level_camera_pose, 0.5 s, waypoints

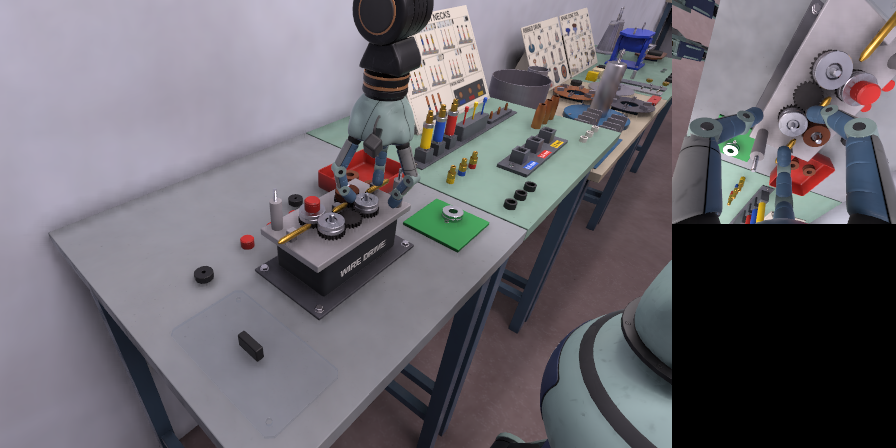R 69 331 546, 0 100 1, -74 -1 67, 58, tips 0 -35 147, 33 19 147, -32 19 147. Base. Camera 467, 2 59 81, 100 -3 0
R517583386500600501426499567058t500500500i500500500m500500500 B500500500

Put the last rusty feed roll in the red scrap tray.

R513575391500600500405500470058t500500499
